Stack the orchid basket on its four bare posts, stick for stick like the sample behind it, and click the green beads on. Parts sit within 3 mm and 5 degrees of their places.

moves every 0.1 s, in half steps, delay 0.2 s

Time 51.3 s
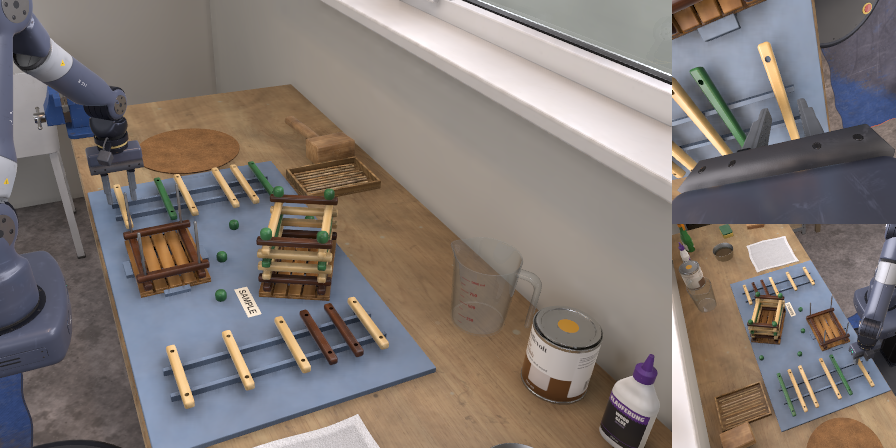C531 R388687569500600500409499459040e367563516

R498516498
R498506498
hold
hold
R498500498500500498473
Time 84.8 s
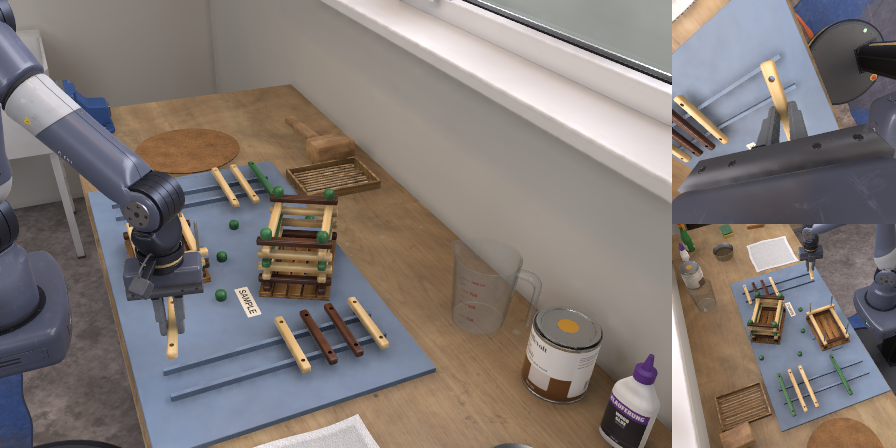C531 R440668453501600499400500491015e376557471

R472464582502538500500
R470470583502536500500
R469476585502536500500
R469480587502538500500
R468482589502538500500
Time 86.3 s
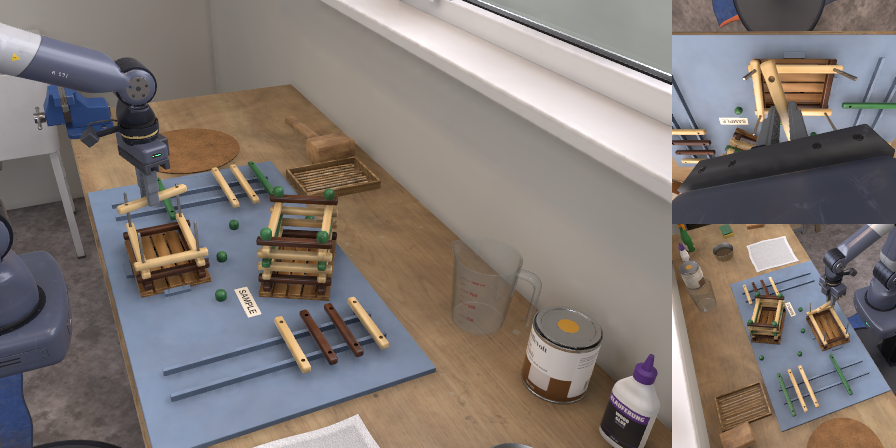C531 R417654524501600499442501582015e355554479

R478510563502526500500
R483512551502520500500
R489512532502512500500
R494512519502506500500
R496508507
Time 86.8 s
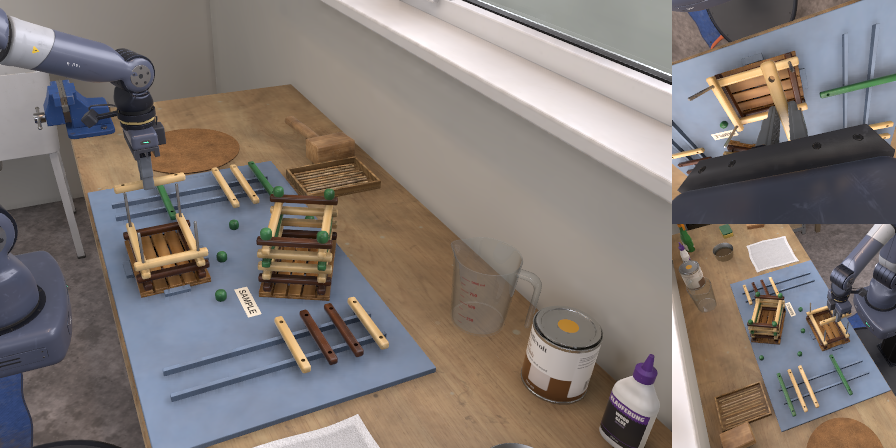C531 R413657537500600500458501591015e360554484

hold
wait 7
R499500496
hold
hold
hold
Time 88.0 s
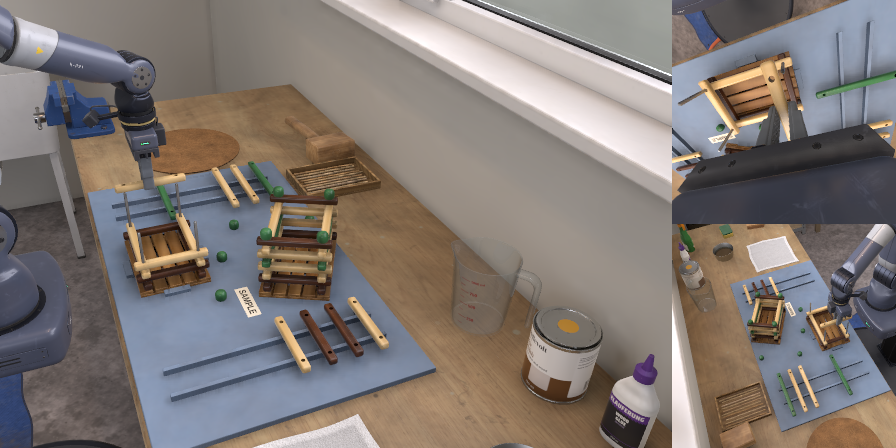C531 R413658538500600500459500591015e360554485

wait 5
R495502505
R493504513
R493504515
R494506511
R495510505
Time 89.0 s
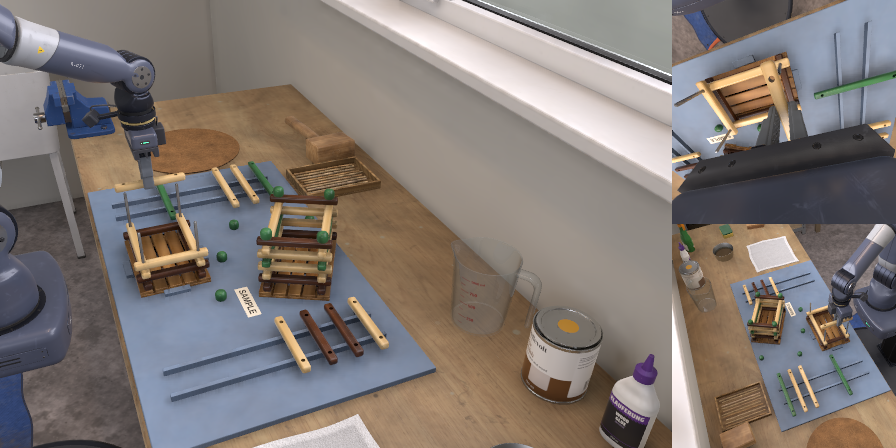C531 R412658541500600500459500591015e361554486

R498514500
R498516498
R498518498
R498530500
R498544500
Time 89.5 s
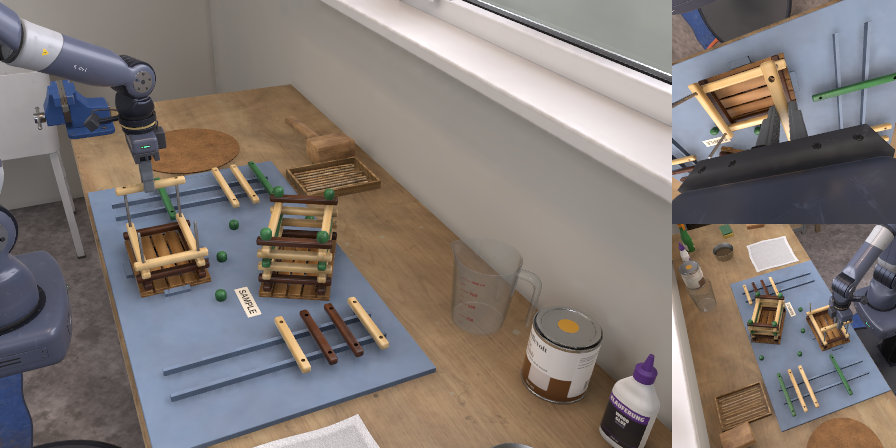C531 R412662541500600500459500591015e363555488

R498556498
R498562498
R498556498
R498544500
R498530498
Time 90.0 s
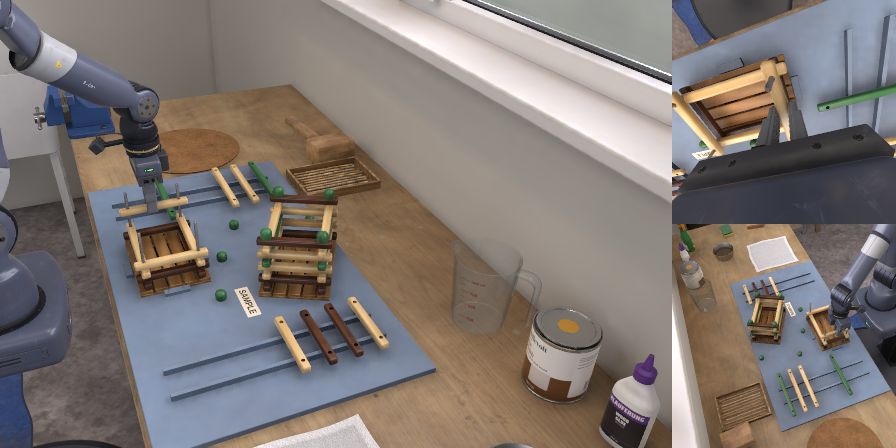C531 R412676541500600500459500591015e370557496

R498518498
R498508498
hold
hold
R498502500500500500512
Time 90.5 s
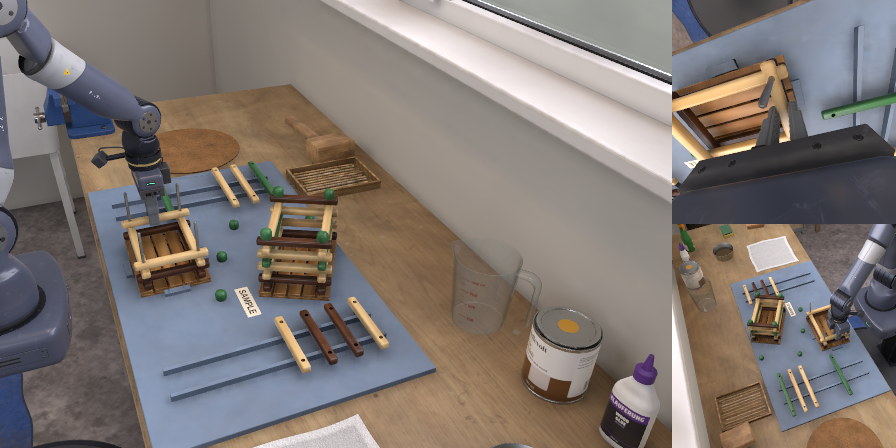C531 R412680541500600500459500591015e372558498

hold
hold
hold
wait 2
R498488498500498500507
R498476500500492500513
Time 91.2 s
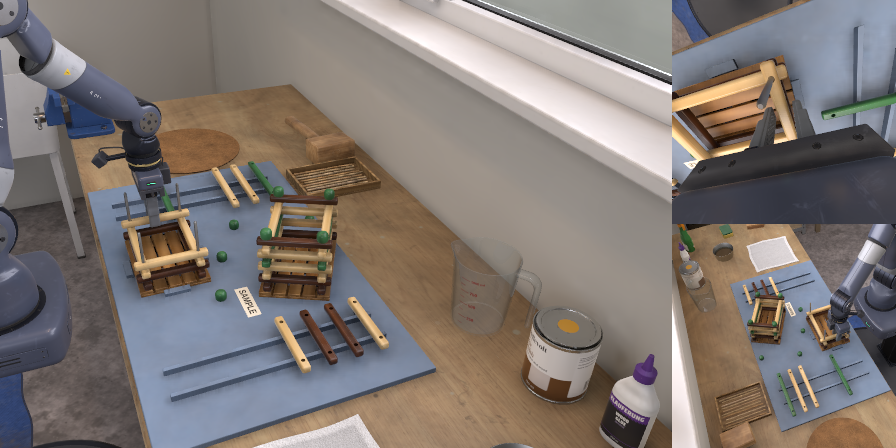C531 R412680541500600500459500591027e372558499

R497472505500482500500
R495476511500474500500
R496480520500468500500
R496484526500464500500
R496490528500464500500
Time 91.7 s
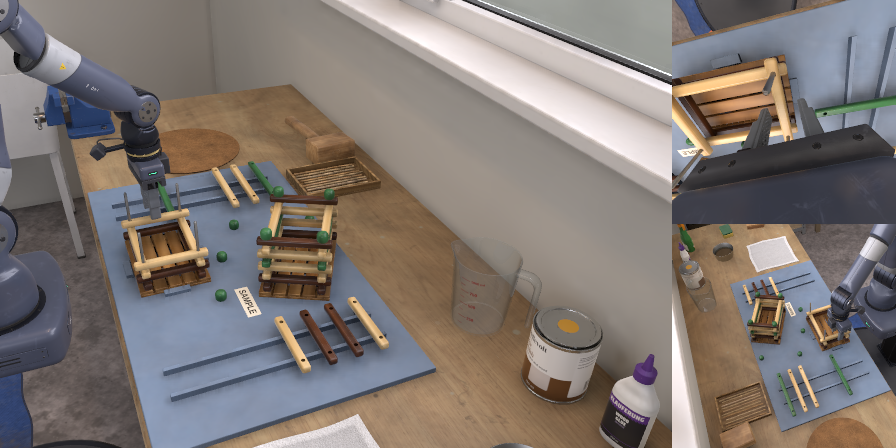C531 R411674544500600500443500582040e369557496

R496492528500464500500
R496494528500464500500
R496498530500464500500
R496500530502464500500
R496500528502466500500
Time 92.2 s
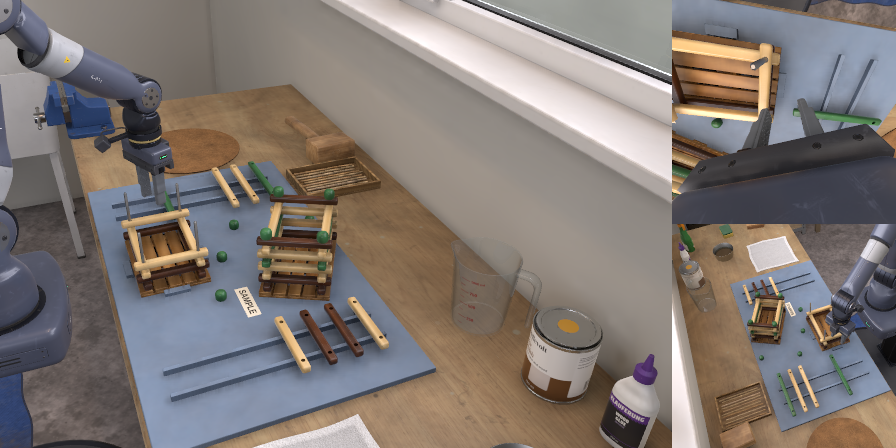C531 R411672552500600499418500558040e370558500

R496500530500464498500
R496500530500464498500
R498502530500464500500
R496502530500464500500
R496502530500464500500
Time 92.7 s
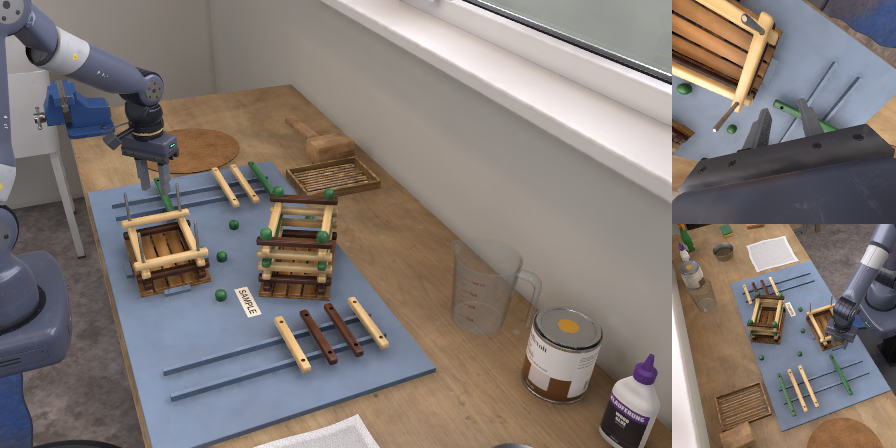C531 R411672560500600500405500531040e372560505

R496502528500464500500
R496504528500466500500
R496504530502464500500
R496504528502464500500
R496504528500466498500
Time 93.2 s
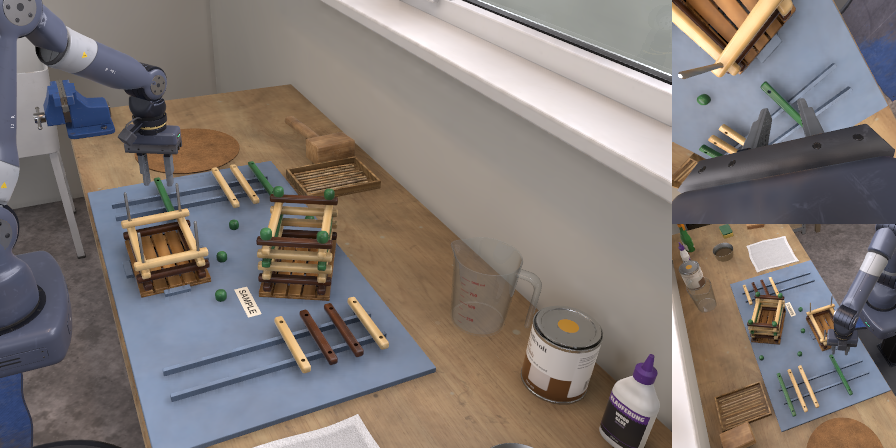C531 R410673569500600500400500494040e373562511

R496506526500468498500
R497506524500472500500
R497508522500476500500
R496510520500480500500
R497512512500486500500
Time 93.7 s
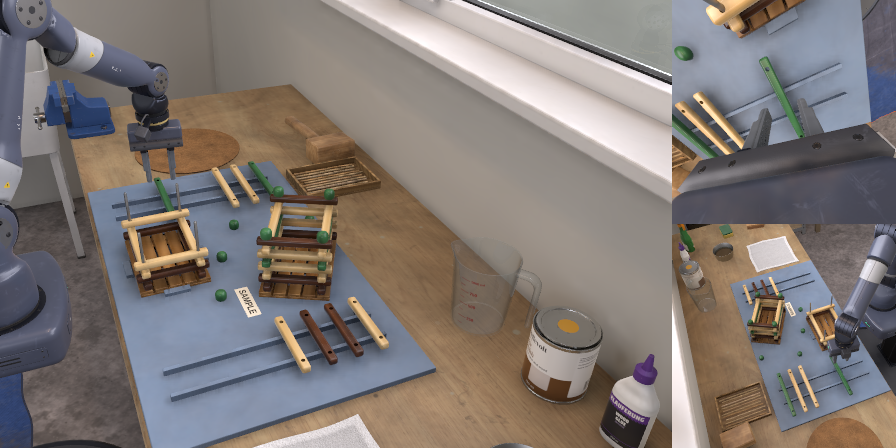C531 R409674577500600500406500466040e374565516

R499512504
R498508500502498500500
hold
hold
hold
